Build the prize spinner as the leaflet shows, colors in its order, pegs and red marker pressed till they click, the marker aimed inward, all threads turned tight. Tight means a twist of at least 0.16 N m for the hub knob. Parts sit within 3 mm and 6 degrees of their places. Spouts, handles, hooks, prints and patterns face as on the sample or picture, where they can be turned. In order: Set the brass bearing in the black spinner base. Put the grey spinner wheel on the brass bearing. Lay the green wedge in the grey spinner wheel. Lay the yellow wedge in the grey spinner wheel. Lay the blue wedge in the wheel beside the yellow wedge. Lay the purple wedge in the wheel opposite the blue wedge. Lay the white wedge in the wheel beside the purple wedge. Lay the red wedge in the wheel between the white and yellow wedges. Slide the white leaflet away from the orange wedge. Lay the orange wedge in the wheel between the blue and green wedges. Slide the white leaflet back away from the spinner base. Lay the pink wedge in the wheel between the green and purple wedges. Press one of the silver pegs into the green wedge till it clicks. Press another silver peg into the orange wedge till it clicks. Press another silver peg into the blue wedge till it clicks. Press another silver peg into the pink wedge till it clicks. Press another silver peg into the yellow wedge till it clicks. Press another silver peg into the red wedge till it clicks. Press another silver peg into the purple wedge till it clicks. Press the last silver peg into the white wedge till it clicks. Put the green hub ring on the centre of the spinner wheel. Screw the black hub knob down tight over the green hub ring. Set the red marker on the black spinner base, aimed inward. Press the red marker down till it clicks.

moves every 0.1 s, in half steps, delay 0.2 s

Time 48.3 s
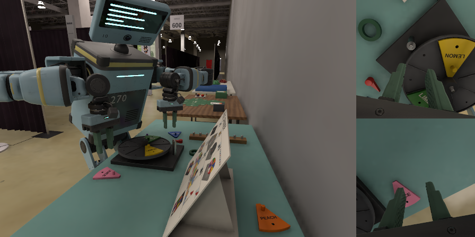C516 R437569402500600500448500415032e362513377 L492569468500600500407500462032e536515533

hold
hold
hold
B500499501
B499497505
B499493511
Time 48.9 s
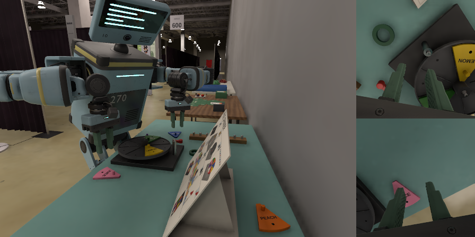C516 R437569402500600500448500415032e363513377 L496569469500600500407500462032e537514535

B498489518
B497486524
B497483529
B496480534
B496476539
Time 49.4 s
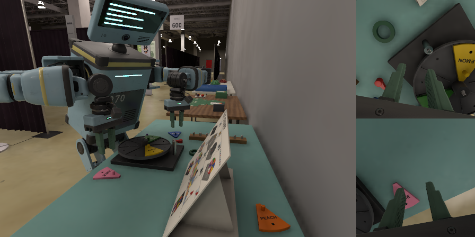C516 R440569400500600500454500411032e368513369 L495569471500600500410500457032e530514540

B496473543
B495471548
B495469553
B495466556
B495465558
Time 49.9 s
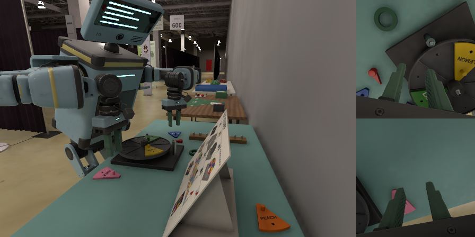C516 R448569396500600500468500405032e384513354 L492569475500600500418500443032e514514550

B494463561
B494462562
B494461564
B494461564
B494461565
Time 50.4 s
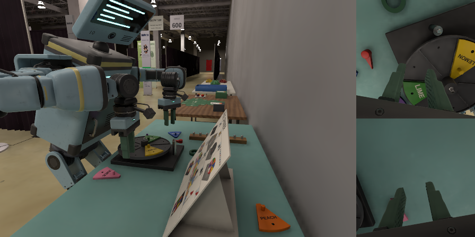C516 R461569393500600500491500400032e408513337 L485569480500600500433500426032e490514558

B495461564
B495462563
B494462562
B494464560
B495465557
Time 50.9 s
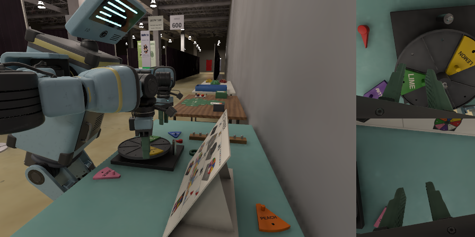C516 R475569393500600500515500401032e437513326 L478569484500600500453500412032e464514560

B495468554
B495469551
B495472547
B496475542
B496478537
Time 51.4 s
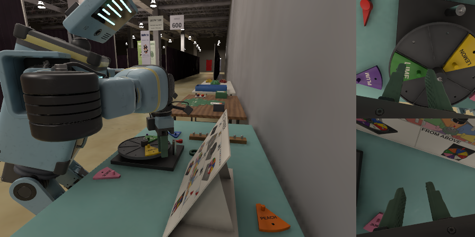C516 R487569396500600500535500406032e463513323 L471569485500600500472500404032e442514557

B497480533
B497483527
B497487521
B498491515
B499495510
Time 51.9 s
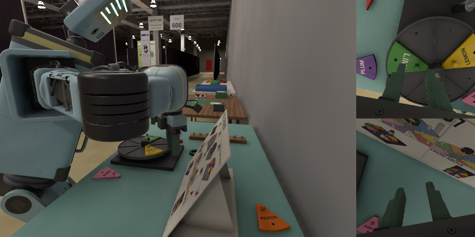C516 R494569399500600500547500412032e478513323 L466569485500600500485500401032e430514553

hold
hold
hold
hold
hold
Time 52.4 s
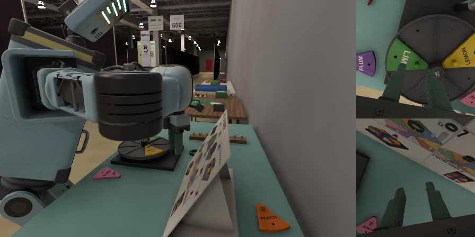C516 R495569400500600500549500413032e480513323 L465569485500600500487500401032e428514553

L509508517
L519518536500494500500
L531530558500470500500
L539536570500442500500
L539536570500424500500
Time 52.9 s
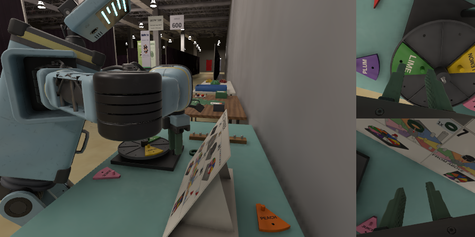C516 R495569400500600500549500413032e480513323 L469573492500600500497500400032e425517556

L535534566501418501500
L533530559503416500500e488510511
L531528555503416500500e490508508
L531526555500418500500e489512506
L530528557500418500500e490514505
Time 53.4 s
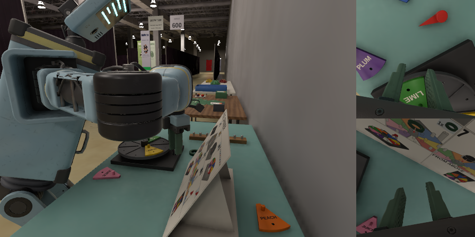C516 R495569400500600500549500413032e480513323 L479582510500600501567501425032e420521559

L531530558501416499500e494514503
L533532559503416500500
L536532568500418500500
L539534570500426500500
L531532561501454499500
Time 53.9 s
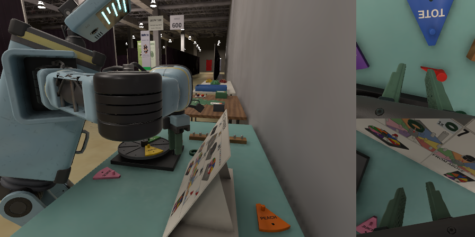C516 R495569400500600500549500413032e480513323 L488590526500600500600500494032e419526560

L523522543501484499500
L512510522
hold
L500500500
L500500500
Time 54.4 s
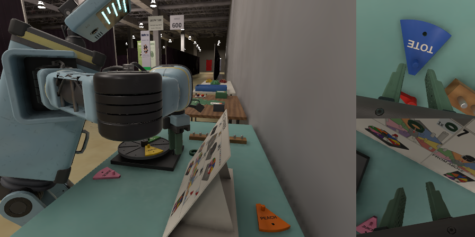C516 R495569400500600500549500413032e480513323 L493595536500600500599500515032e420528558

L500502500
L501514499500498500500
L501528499
L499536499501498501500
L500536500e504510493
L500526500
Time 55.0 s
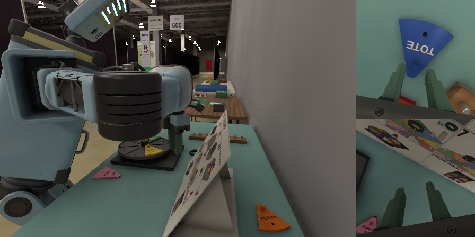C516 R495569400500600500549500413032e480513323 L493600536500600501599500516032e421531557

L500514500
hold
hold
L500500500500500500468
hold
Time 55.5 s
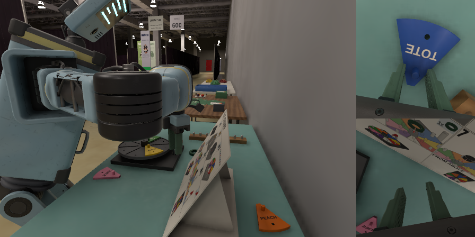C516 R495569400500600500549500413032e480513323 L493604536500600501599500517032e421532556

hold
hold
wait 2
L500498500
L500490500
L500480500
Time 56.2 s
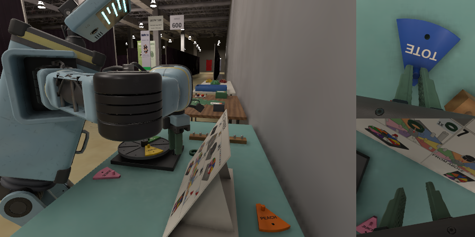C516 R495569400500600500549500413032e480513323 L493604536500600501599500517010e421532556

L500466500
L500458500
L501470501
L500490500
hold
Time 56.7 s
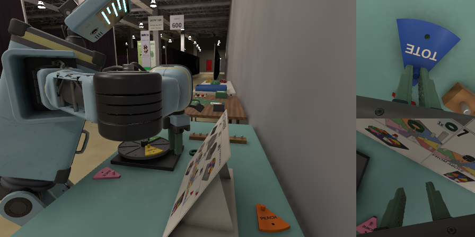C516 R495569400500600500549500413032e480513323 L493596536500600501599500517010e421528558

hold
L493492481
L485484457499504499500
L475476429499532499500
L468470410499562499500e504482498
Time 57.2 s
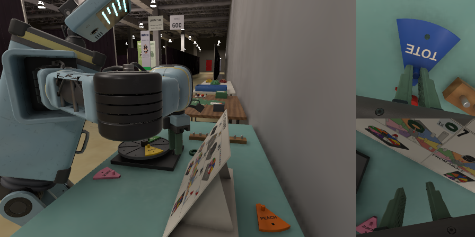C516 R495569400500600500549500413032e480513323 L491593530500600501599500513010e420528558

L467470405501578499500e510480495
L467474411501584499500e514484491
L468480420500586500500e515490489
L472478424500586497500e518488486
L472486424500586497500e522490482
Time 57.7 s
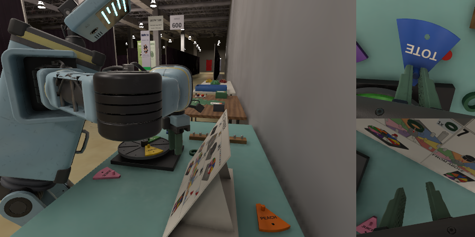C516 R495569400500600500549500413032e480513323 L483587508502600501585499448010e423524557

L473488422501586499500
L472494418503588497500
L469500415503586497500
L466506407503584497500
L465512404503576497500
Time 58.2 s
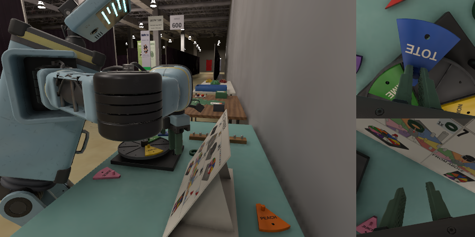C516 R495569400500600500549500413032e480513323 L475585486505600501520500402010e430522550

L470514419501548499500e533504454
L480512447500518500500e522502466
L489506474
hold
L500500500
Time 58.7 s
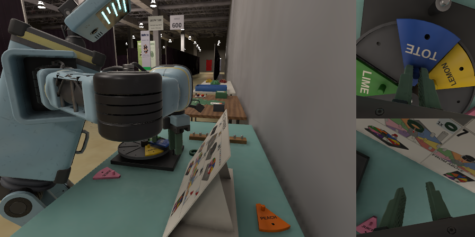C516 R495569400500600500549500413032e480513323 L469588468506600500482501402010e438524540

hold
hold
L500508500
L501514501
L501514501
L500510500
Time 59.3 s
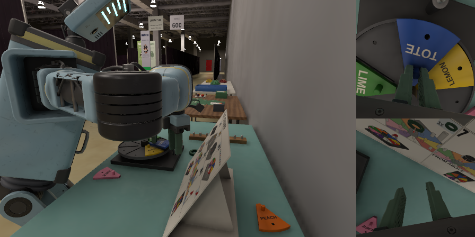C516 R495569400500600500549500413032e480513323 L469589468505600500482501402010e437525539

L497508500
L496504502
L493502502500498500500
L493500502
L496502502502500504500
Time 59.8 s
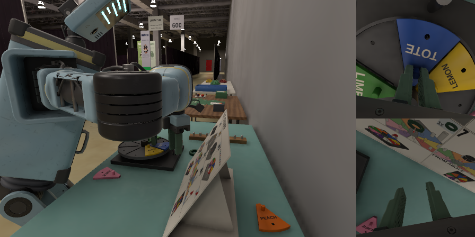C516 R495569400500600500549500413032e480513323 L468591469506600500483501401010e437526540

L500502500502500507500
L501502499502500507500
L503502500
hold
L500502500500500500500
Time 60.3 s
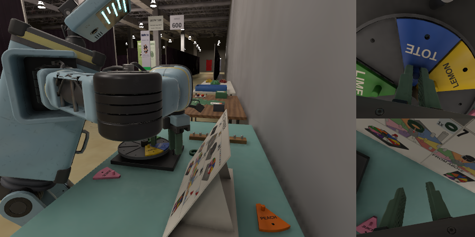C516 R495569400500600500549500413032e480513323 L468591469501600501483502401010e438526539

hold
hold
L500502500500500500512
hold
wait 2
L500496500
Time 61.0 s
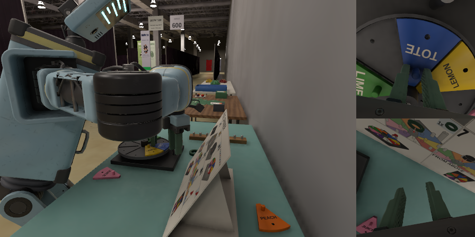C516 R495569400500600500549500413032e480513323 L468592469501600501483502401022e438526539

L500490500
L499470504500496500510
L495442514500486500500
L485440540500468500500
L471470577499448501500
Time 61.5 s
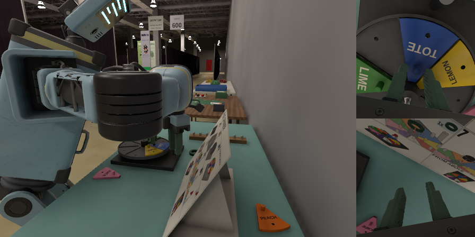C516 R495569400500600500549500413032e480513323 L467585470501600502488502401032e437522540

L465498598499432501500
L467512602500424500500e426502579
L471516601501420501500e423500570
L475516596501420501500e422504562
L475518599500420500500e415506558
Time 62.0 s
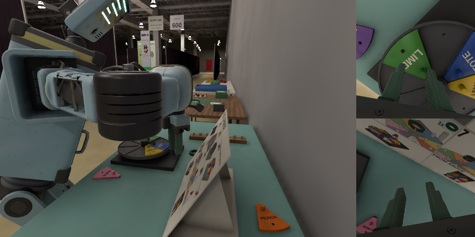C516 R495569400500600500549500413032e480513323 L459583494501600501548501412032e420521560

L473520605500422500500
L473518608500428500500
L471520606501436501500
L475516590501454501500
L483512563500480500500
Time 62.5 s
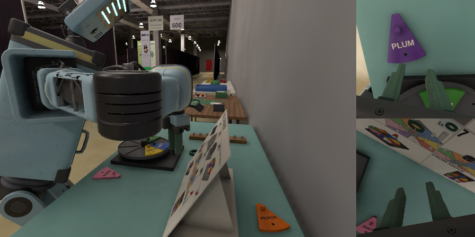C516 R495569400500600500549500413032e480513323 L452588522500600501593500464032e395523573

L490506534
L495502514
hold
hold
L500514500500490500500
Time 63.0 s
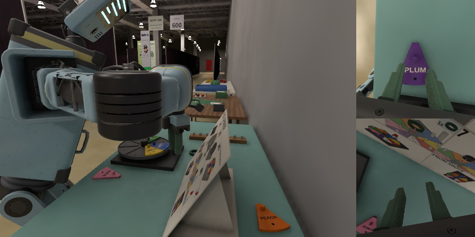C516 R495569400500600500549500413032e480513323 L449589531500600501596500472032e387523576

L500528500500474500500
L500542500500454500500e506514497
L500550503500442500500
L499550501500456500500
L500540500500478500500
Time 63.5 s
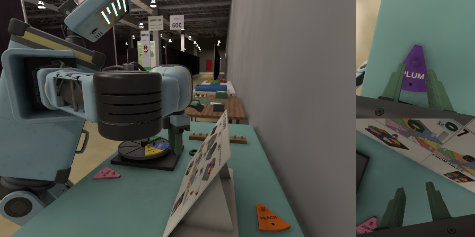C516 R495569400500600500549500413032e480513323 L449598532500600501600500503032e388526575

L500526500500490500500
L500514500500498500468
hold
hold
hold
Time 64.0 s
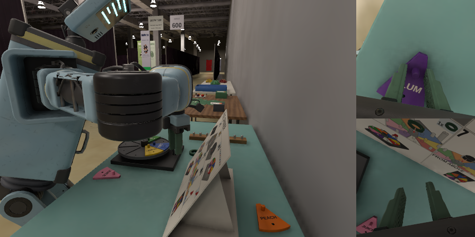C516 R495569400500600500549500413032e480513323 L449604532500600501599500513013e388529574

L499498501
L500490500
L500478500
L500464500
L500458500
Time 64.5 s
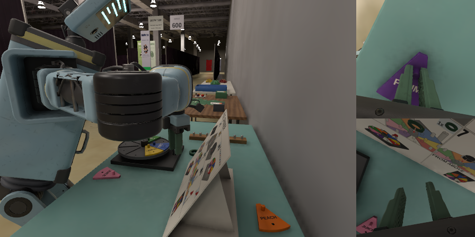C516 R495569400500600500549500413032e480513323 L449602532500600501599500513011e388528575

L501472499
L500490500
hold
hold
L499486489
L499470472500504500500
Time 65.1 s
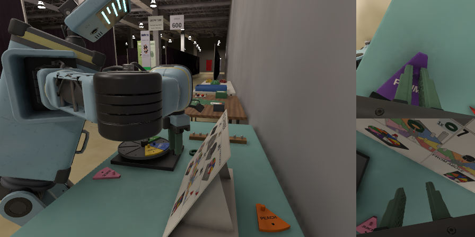C516 R495569400500600500549500413032e480513323 L449596532500600501599500513011e387526575

L496450451501528501500
L492438434500554503500e541472491
L492444428500570503500e548470489
L489460428500578503500
L486480428499580504500
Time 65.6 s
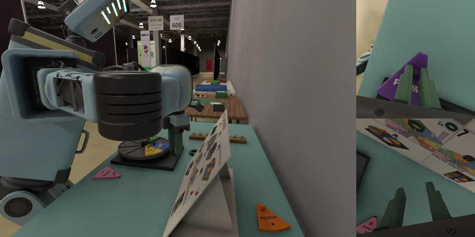C516 R495569400501600500549500413032e480513323 L448584520500600502599500486011e395521574

L488494430497580503500
L488510433497580503500
L488520433497580503500
L488524427497582503500e560510460
L490522424497580503500
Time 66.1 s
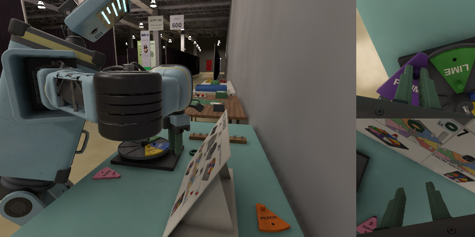C516 R495569400500600500549500413032e480513323 L445582501497600502562503421011e410522567

L494518417497578503500
L495516410496570504500
L498508425496542502500
L500504449
L500502476
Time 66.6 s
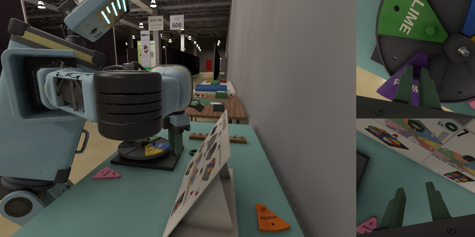C516 R495569400500600500549500413032e480513323 L443587479495600503496503400011e428526551

L501500493500500500500
hold
hold
L500508500500498500500
L499514501
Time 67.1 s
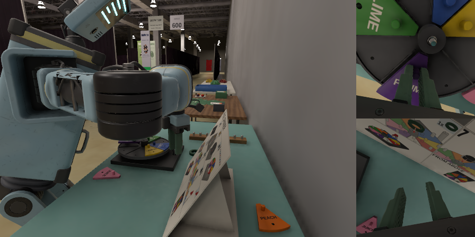C516 R495569400500600500549500413032e480513323 L443588475495600502494502400011e430526549

L499514501501498499500
L500512500
L503508497
L507504498
L507502498
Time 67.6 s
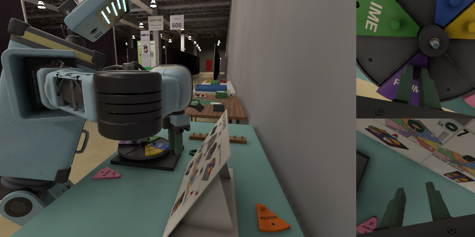C516 R495569400500600500549500413032e480513323 L443591475496600503495503400011e430528548

L504500498499500499500
L503500500498500496500
L500502500498500493500
L499504501498500493500
L497502500498500496500
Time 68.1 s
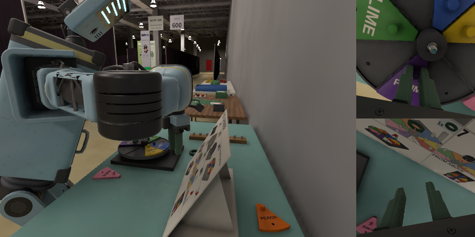C516 R495569400500600500549500413032e480513323 L444591474498600502495502400011e430529549

hold
hold
hold
R502496480 L500500500500500500511
R502490456
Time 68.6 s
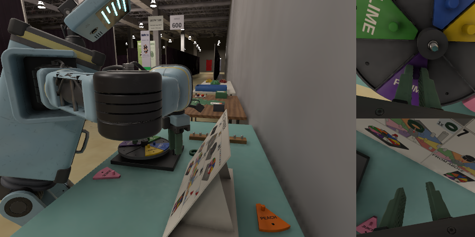C516 R495569400500600500549500413032e480513323 L444592474501600501496501400011e429529549

R503482422 L500494500
R506476395 L500484500500500500510
R507476379 L500454503500498500500
R507478379500498500500 L499428513500496500500
R507482379 L495426544500492500500
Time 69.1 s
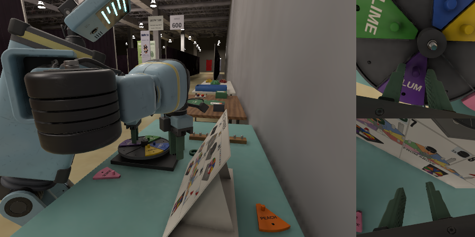C516 R497564378501600501549500413032e461512308 L444587475501600501496501400032e429526550

R507482379499498501500e409506464 L488440576500490500500e442452564
R507482379 L485462597499488501500
R507480379 L484480607499486501500
R507476379 L483490611500486500500
R507478382497498500500e451508491 L483490614500486500500
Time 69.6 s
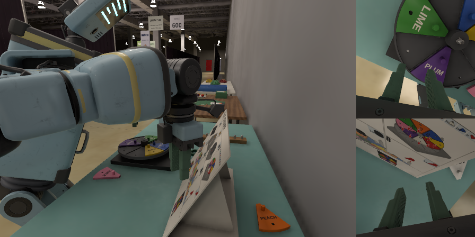C516 R499558341500600501550501413032e436512298 L440573498501600500507500400032e411516566

R507498388 L483490614500486500500
R508528399500498500500 L483490614500486500500
R505572429499498501500 L483492611501488501500
R504604460e490504499 L486492606501490501500
R505620483e500506500 L490494580
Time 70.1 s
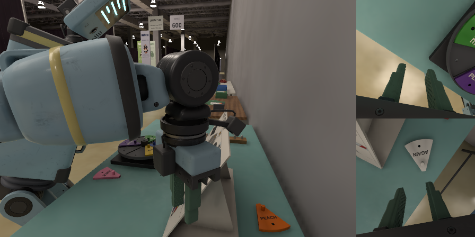C516 R501564317499600501551501414032e426513297 L436570526500600500519500402032e379514578

R503616494e510504501 L493496550
R500590500500498500500e510504501 L497498524
R500558500 L499498507
R500528500
R501508501
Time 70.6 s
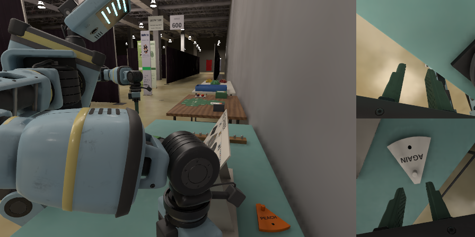C516 R501590314499600500552501415032e428514297 L434569538500600500521500402032e368514579

hold
hold
R501522501500498500500
R503546503500496500500
R504560504499496499500
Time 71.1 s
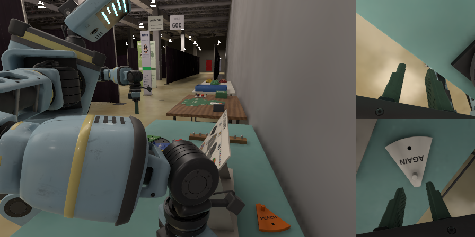C516 R501593315499600500552501415032e429514297 L434569538500600500521500402032e368514579

R504558504500496497500
R501540501
R500520500
R499508501500500500500
R500502500
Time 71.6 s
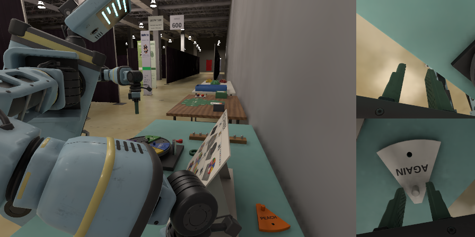C516 R502605315500600500555500416032e435514298 L434569538500600500521500402032e368514579

hold
R500500500500500500468
hold
hold
hold
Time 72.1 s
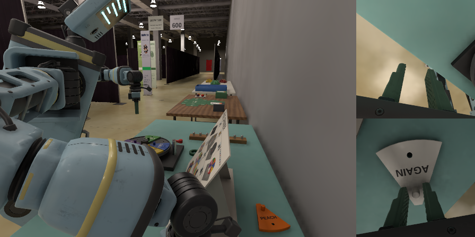C516 R502605315500600500555500416011e435514298 L434569538500600500521500402032e368514579

R500498500
R500488500
R500478500e489504498
R500466500e481502497
R500458500e486502498
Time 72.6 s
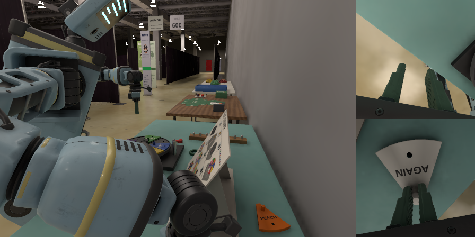C516 R502603315500600500555500416011e434514298 L434569538500600500521500402032e368514579

R499472499
R500490500
hold
hold
hold
R500480500
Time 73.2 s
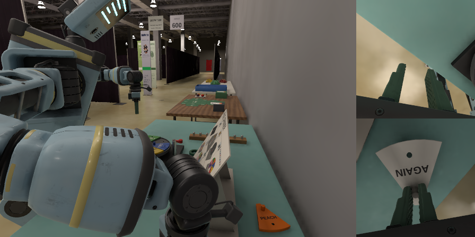C516 R502597315500600500555500416011e431514297 L434569538500600500521500402032e368514579

R500454500500498500500
R499420501500488500500
R499392499499476501500e476498497
R497380500499466501500e487502499
R499374501500462503500e493500499
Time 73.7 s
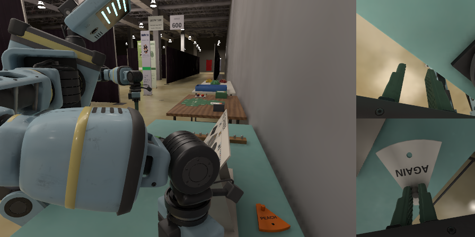C516 R502581315500600500562500422011e427513297 L434569538500600500521500402032e368514579

R499376504500458503500e510498501
R498376509499456501500
R495378520499454501500e517474502
R492382533499452501500e523456504
R487396556500450503500e524452506
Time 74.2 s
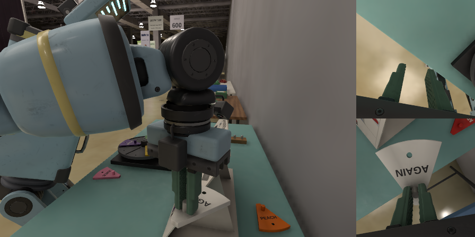C516 R501547317500600499588500452011e428511297 L434569538500600500521500402032e368514579

R481418580500446503500e522452506
R477466600500444503500e517456508
R473508613500444503500e515460508
R472530618501444501500e527480509
R472532620501442501500
